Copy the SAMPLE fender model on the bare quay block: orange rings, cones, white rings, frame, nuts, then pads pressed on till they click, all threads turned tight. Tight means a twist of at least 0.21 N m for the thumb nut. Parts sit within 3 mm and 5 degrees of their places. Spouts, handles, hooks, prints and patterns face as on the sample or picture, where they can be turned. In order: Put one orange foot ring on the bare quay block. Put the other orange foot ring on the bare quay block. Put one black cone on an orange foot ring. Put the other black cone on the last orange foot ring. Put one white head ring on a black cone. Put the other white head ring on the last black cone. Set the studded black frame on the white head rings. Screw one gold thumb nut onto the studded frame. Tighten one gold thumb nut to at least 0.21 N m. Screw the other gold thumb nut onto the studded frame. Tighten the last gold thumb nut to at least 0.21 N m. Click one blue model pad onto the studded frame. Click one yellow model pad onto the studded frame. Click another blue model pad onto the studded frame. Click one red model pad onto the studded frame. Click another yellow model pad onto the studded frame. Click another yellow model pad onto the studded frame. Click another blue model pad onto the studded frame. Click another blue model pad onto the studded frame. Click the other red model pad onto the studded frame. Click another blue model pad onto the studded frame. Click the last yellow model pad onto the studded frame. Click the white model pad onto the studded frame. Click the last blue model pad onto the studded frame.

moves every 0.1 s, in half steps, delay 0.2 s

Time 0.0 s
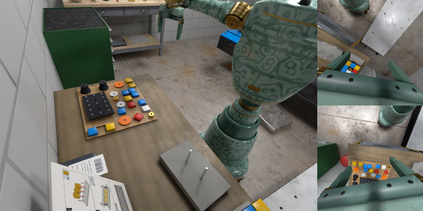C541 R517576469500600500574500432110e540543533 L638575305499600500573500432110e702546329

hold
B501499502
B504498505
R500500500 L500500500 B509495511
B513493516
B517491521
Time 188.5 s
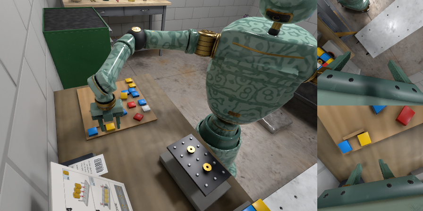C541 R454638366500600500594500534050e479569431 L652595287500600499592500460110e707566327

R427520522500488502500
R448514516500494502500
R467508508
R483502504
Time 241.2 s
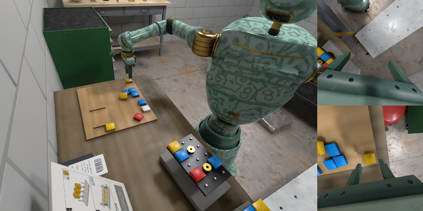C541 R463643477500600500456500590050e523575513 L652595287500600499592500460110e707566327

R500500500
hold
R500502500
R502512500e502514500
R502524502
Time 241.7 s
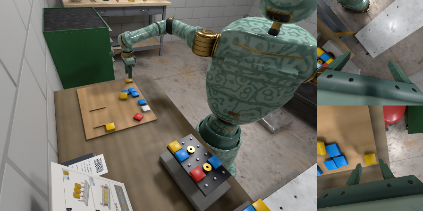C541 R463643476500600500456500590050e523575513 L652595287500600499592500460110e707566327

R502534502
R500536500
R500532500
R500524502
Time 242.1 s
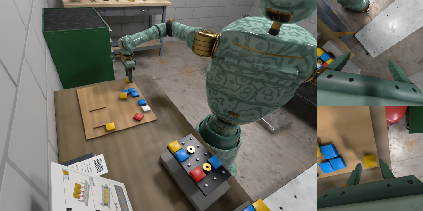C541 R463649477500600500456500590050e523579513 L652595287500600499592500460110e707566327

R500514502
hold
hold
R502498500500500500460
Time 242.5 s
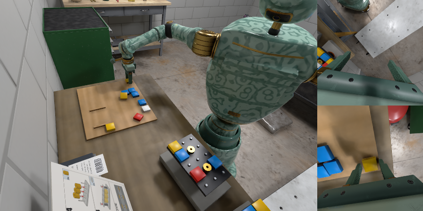C541 R463653477500600500456500590050e522581512 L652595287500600499592500460110e707566327

R502498500500502500460
R500500500500502500460
R500500500500500500490
R500500500500500500490
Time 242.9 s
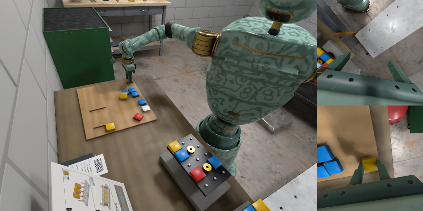C541 R463653477500600500457500590037e523581512 L652595287500600499592500460110e707566327

R500500500500500500490
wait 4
R500484502e506500503
R502466500
R507448489
R513436475500502500500
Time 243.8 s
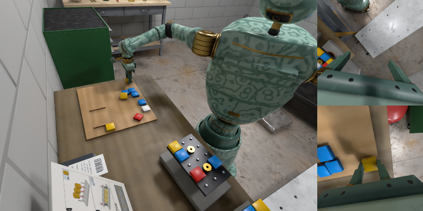C541 R463648476500600500457500590037e523580513 L652595287500600499592500460110e707567327

R526438451500506500500e494462499
R539448426500510498500e488466497
R544462410500516498500
R547474407498522498500
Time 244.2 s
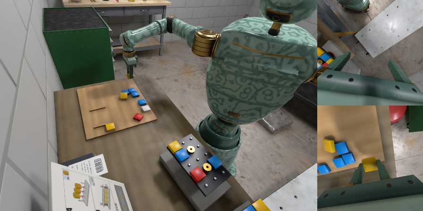C541 R469636464500600501462499593037e522572513 L652595287500600499592500460110e707566327

R549480405498524500500
R549484405498524500500e453480469
R549486403500524498500e442488459
R547488403500526498500e435490448
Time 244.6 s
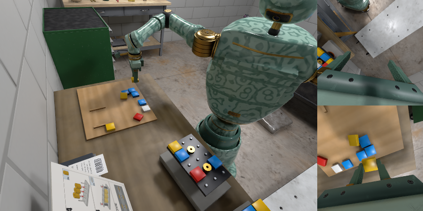C541 R478632446499600500477500597037e513565507 L652595287500600499592500460110e707566327

R549488405500526500500e436492442
R549486405498524500500e437500438
R549486405498524500500e434508426
R549488405498526498500e433516412
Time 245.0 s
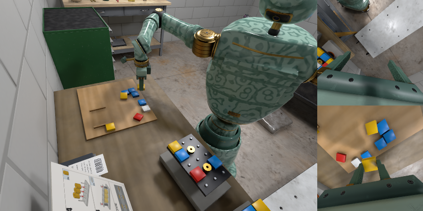C541 R488629425500600500495500600037e500563495 L652595287500600499592500460110e707566327

R549488403500526498500
R547486403500526500500
R547486405498526500500
R549486405498526500500
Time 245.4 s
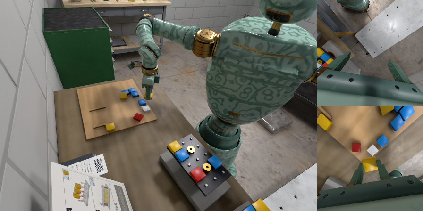C541 R500626402500600500516500599037e486568475 L652595287500600499592500460110e707566327

R549486405500526500500
R549488405500526500500
R549486405500524500500
R549486405500524500500e504504378
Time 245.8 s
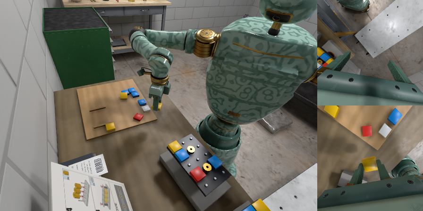C541 R509624384500600500532500595037e479576448 L652595287500600499592500460110e707566327

R549486405498526500500
R547486405498526502500
R547488405498526500500
R549486405498526500500
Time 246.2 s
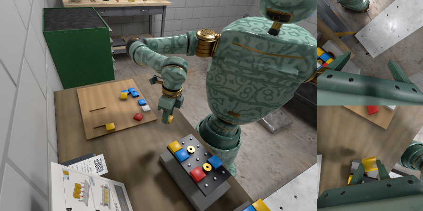C541 R519621363500600501549499587037e481576423 L652595287500600499592500460110e707566327

R549486405498526500500
R549486405498524500500
R549486405498524500500
R547488407498526500500
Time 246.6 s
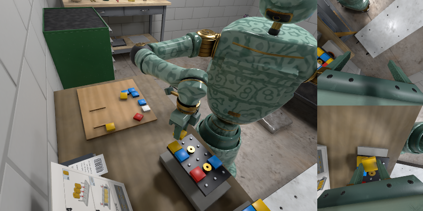C541 R529619342500600501565499576037e491573401 L652595287500600499592500460110e707566327

R547488405498526500500
R547492405498524500500
R547496405498522500500
R547504409496518500500
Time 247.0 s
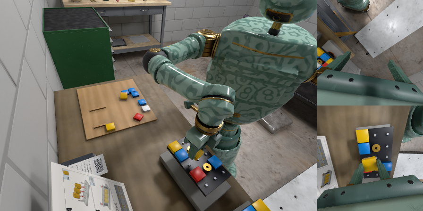C541 R539617321500600501577499563037e506570383 L652595287500600499592500460110e707566327

R539516418496512500500
R530528435498506500500
R516532462
R506530483
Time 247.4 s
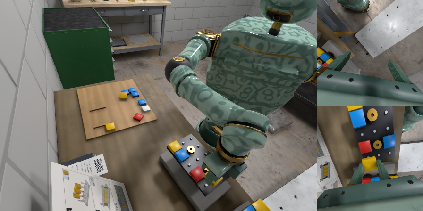C541 R548620304500600501583499556037e525571371 L652595287500600499592500460110e707566327

R498518496
hold
hold
hold
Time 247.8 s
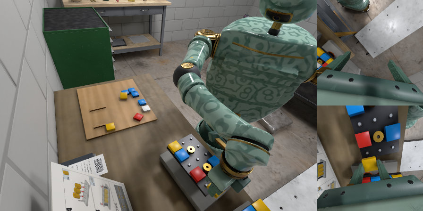C541 R549624302500600500583500556037e528573370 L652595287500600500592500460110e707566327

hold
hold
hold
R500498502
R500498504
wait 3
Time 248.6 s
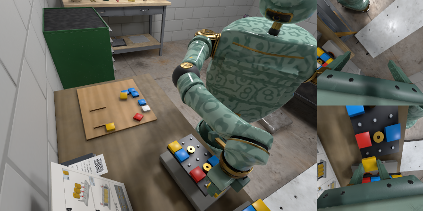C541 R549624302500600500583500556037e527573370 L652595287500600500592500460110e707566327

R491502511
R481506522
R479514524
R486518519
R493518511
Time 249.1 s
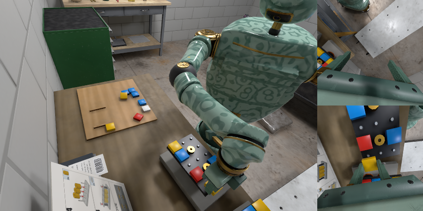C541 R546625305500600500583500556037e522574373 L652595287500600500592500460110e707566327

R498516504
R500516502
R500516500
R500512500
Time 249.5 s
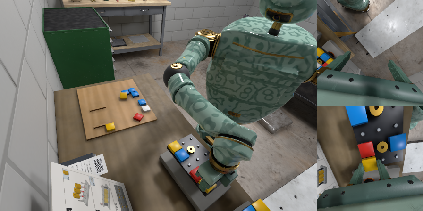C541 R545629306500600500583500556037e520577374 L652595287500600500592500460110e707566327

hold
hold
R500512500
R500520502
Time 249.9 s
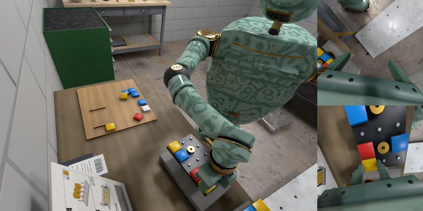C541 R545630306500600500583500556037e520577374 L652595287500600499592500460110e707566327

R500524502
R500530500
hold
hold
hold
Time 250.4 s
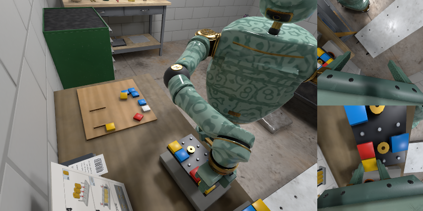C541 R545631307499600499583501556037e521578374 L652594287500600499592500460110e707566327

R500516500
R500504502
R500498502
R502496502
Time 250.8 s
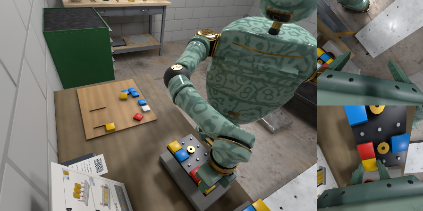C541 R545631307499600500583501556037e520578374 L652595287500600500592500460110e707567327

hold
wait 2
R502496502500502498510
R502498502500502498508
hold
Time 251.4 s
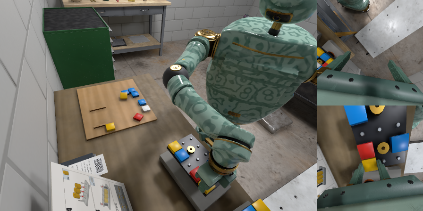C541 R545631307499600500583501556037e520578374 L652595287500600500592500460110e707566327

hold
hold
hold
hold
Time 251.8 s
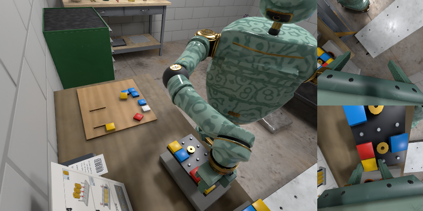C541 R545630307500600500584500555045e520577374 L652595287500600500592500460110e707566327

R500486500
R498468504
R490452517
R478446534502500500500
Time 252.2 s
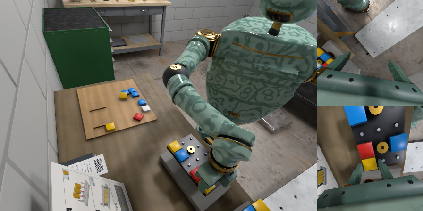C541 R545626307500600500584500555045e519576374 L652595287500600500592500460110e707566327

R459458560504504502500
R445474580507508505505
R439492592510510503500
R439502594512510503500
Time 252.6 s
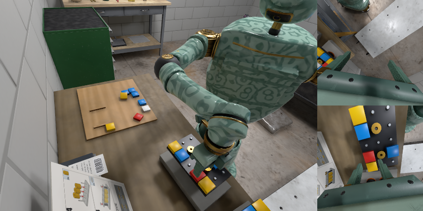C541 R536618321498600502586500552050e508570382 L652595287500600500592500460110e707566327

R437508594511510505500
R437512592511512505500e444502568
R439516594512512503500
R439516594512512503500
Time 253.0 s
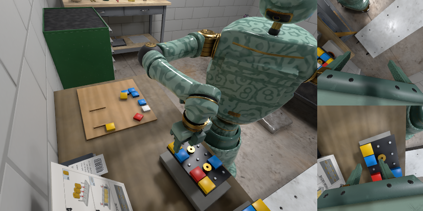C541 R523620340496599510589500545050e494569396 L652595287500600500592500460110e707566327

R439514594514512504500
R439514594514512504500
R439514592512512503500
R439516594512512503500
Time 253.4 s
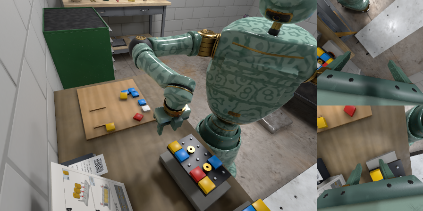C541 R512623357495598517593498538050e484569413 L652595287500600500592500460110e707566327

R439514594512510503500
R439514594512510501500
R439514594514512502500
R439516594514512504500
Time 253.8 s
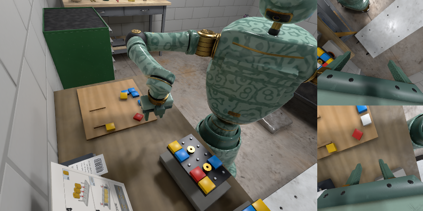C541 R498626380495596526596497529050e479569431 L652595287500600500592500460110e707566327

R439514592512512503500
R441514592512512501500
R441514594512510501500
R441514594512510501500
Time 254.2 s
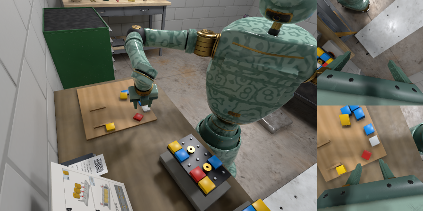C541 R485629399497594534598496520050e479571449 L652595287500600500592500460110e707566327

R441514592512512501500
R441514592512512501500
R441516590512510501500
R444518588510508501500
